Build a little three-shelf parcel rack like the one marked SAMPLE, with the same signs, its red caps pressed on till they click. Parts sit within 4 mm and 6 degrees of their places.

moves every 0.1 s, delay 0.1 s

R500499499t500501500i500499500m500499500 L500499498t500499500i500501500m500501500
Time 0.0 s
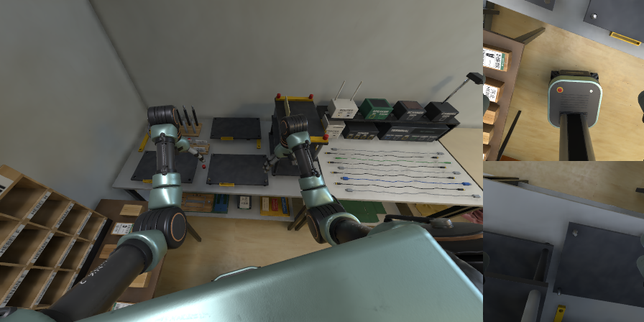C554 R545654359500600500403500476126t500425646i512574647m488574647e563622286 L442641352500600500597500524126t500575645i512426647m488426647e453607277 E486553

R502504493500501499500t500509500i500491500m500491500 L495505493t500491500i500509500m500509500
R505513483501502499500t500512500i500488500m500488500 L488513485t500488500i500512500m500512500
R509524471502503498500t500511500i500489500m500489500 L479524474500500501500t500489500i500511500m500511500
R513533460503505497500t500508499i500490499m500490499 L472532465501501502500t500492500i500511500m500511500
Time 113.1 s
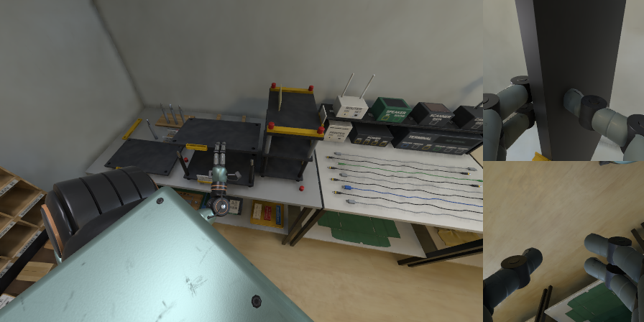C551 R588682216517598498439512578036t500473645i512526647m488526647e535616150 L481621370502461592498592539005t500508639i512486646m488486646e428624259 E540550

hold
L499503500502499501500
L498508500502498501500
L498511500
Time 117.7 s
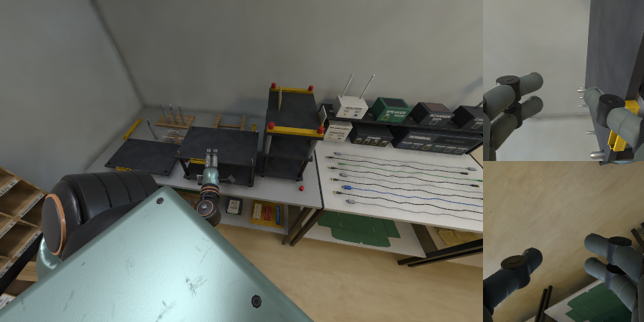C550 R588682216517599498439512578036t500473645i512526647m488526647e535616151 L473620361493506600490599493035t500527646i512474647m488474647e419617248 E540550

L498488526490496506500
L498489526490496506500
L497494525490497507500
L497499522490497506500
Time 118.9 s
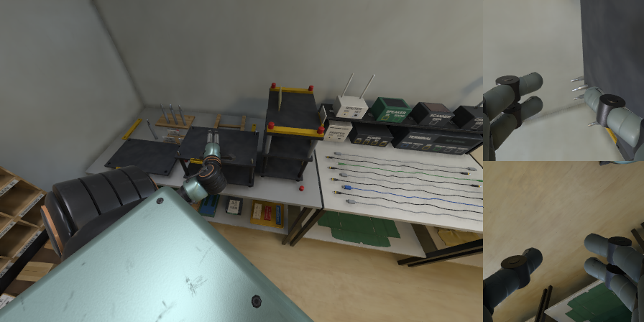C551 R588682216517598498439512578036t500473645i512526647m488526647e535616151 L471617375485524596479594473035t500527646i512474647m488474647e412617279 E540550

L500500500
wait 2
B500503500
B499511500
B498524500
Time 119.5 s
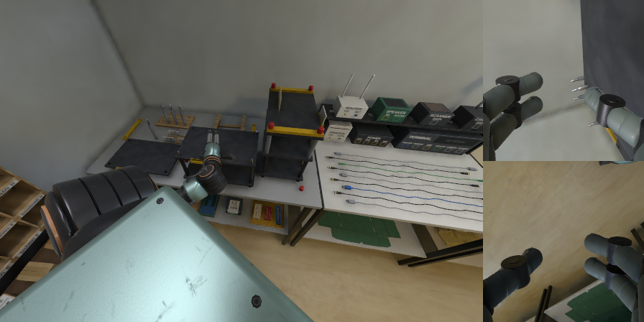C550 R587683216517599498439512578036t500473645i512526647m488526647e534616151 L470617375485524596478594473035t500527646i512474647m488474647e411617280 E540550

L497501502 B497537500
B496549500
B495558500
B495562499
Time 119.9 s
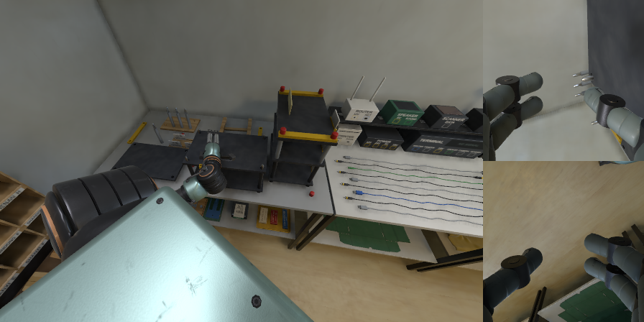C550 R587682216517599498439512578036t500473645i512526647m488526647e534616151 L471617375485524596479594473035t500527646i512474647m488474647e412616280 E540550

B495567499
B494567500
B494564500
B495559500
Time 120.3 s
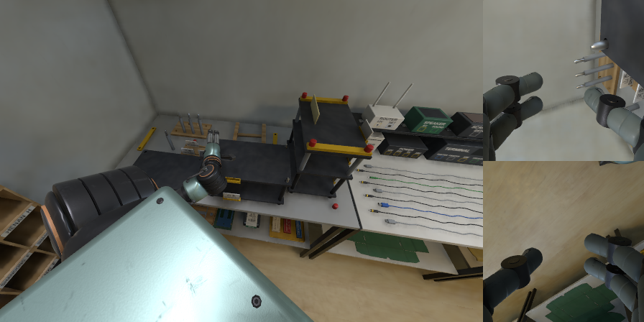C551 R588682216517598498439512578036t500473645i512526647m488526647e535616150 L471617375485524596479594473035t500527646i512474647m488474647e413617279 E540550

B496553500
B497542500
B497531499
B498519499
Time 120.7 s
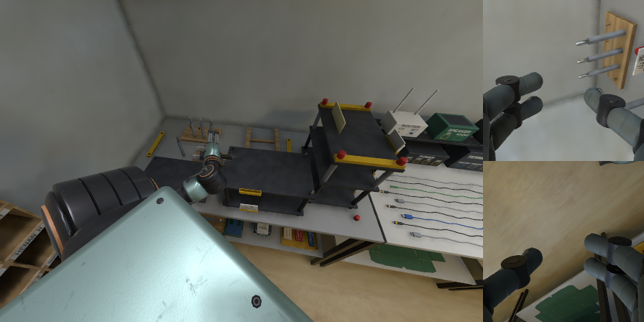C551 R588682215517598498439513578036t500473645i512526647m488526647e537616149 L472617374485524596479594473035t500527646i512474647m488474647e414617278 E540550

hold
hold
hold
hold
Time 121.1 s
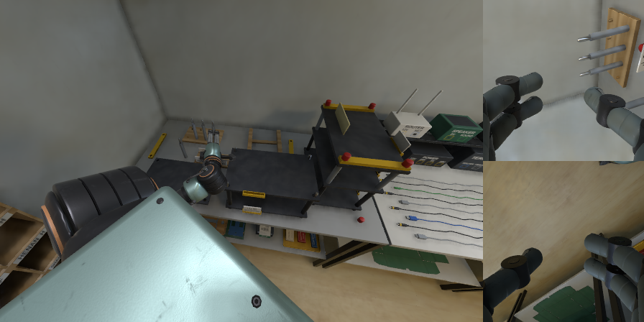C550 R588682216517599498439512578036t500473645i512526647m488526647e535616151 L471617375485524596479594473035t500527646i512474647m488474647e412617279 E540550

hold
hold
hold
hold
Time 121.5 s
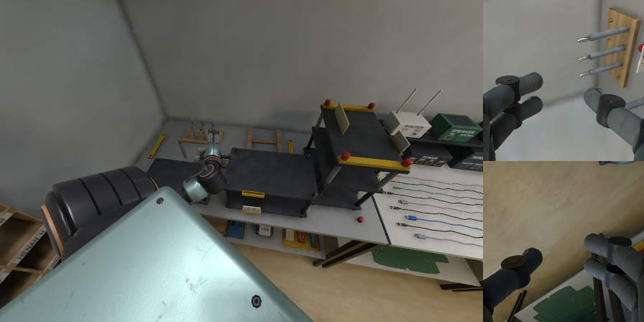C551 R588682216517598498439512578036t500473645i512526647m488526647e535616150 L471617375485524596479594473035t500527646i512474647m488474647e413617279 E540550

hold
L497505510494498503500
L492513522487497507500
L487518534480496510500
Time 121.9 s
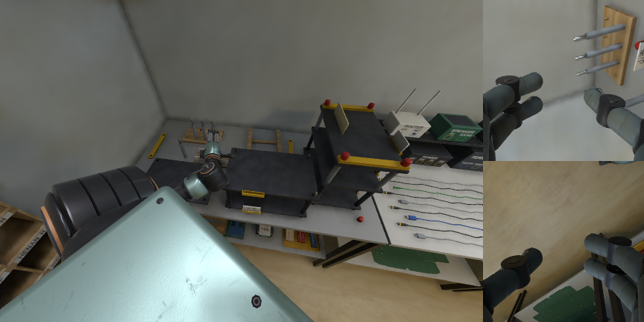C550 R588682216517599498439512578036t500473645i512526647m488526647e535616151 L469620379481532593475590465035t500527646i512474647m488474647e411615288 E540550

L483521540476495511500
L477519541473495511500
L471517539471496510500
L465514534470498508500
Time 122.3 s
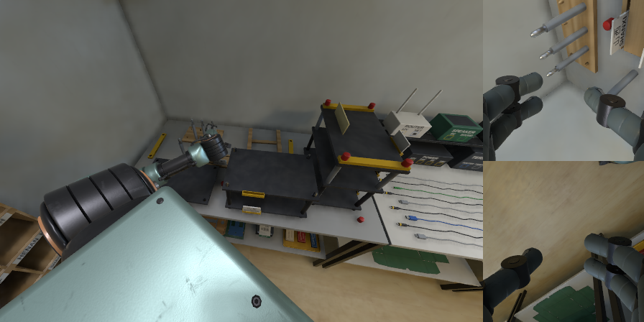C551 R588682216517599498439512578036t500473645i512526647m488526647e535616150 L459629395469559574466566433035t500527646i512474647m488474647e410602311 E540550

L459514531470499506500
L451513528470500504500
L447512524470501501500
L443509519472502498500
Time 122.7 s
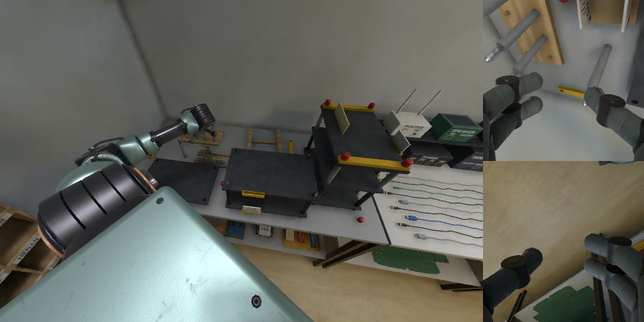C551 R588682216517598498439512578036t500473645i512526647m488526647e535616150 L440635407463583543463529412035t500527646i512474647m488474647e408586323 E540550

L444508513476503495500
L456506507483503495500
L469505502489502496500
L485503499494501498500
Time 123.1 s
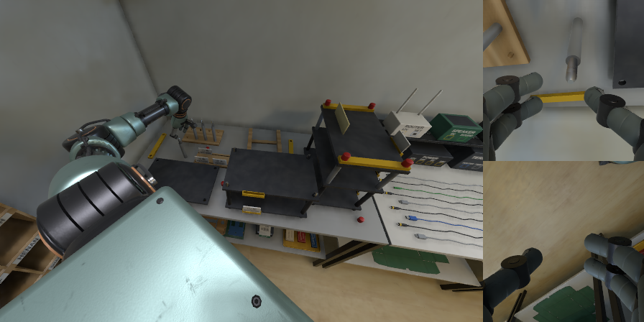C551 R588682216517598498439512578036t500473645i512526647m488526647e536616150 L421639411471593520461507408035t500527646i512474647m488474647e407578326 E540550

hold
hold
hold
hold
